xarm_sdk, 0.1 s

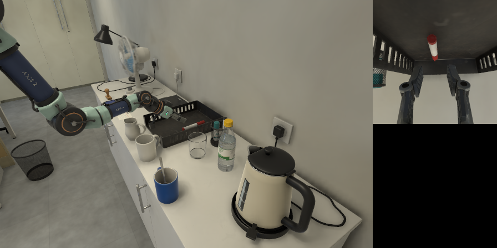R 570 133 80, 77 0 -63, 0 100 0, 41. Base. Camera 148 -705 596, 41 76 -51, 87 -50 -4
arm.set_servo_cartesian([570.2, 132.6, 79.7, 179.9, 50.7, -179.9])
arm.set_gripper_position(359)
base.move(0.0, 0.0, 0.0)

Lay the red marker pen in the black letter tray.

arm.set_servo_cartesian([552.2, 132.5, 123.7, 180.0, 44.7, -179.9])
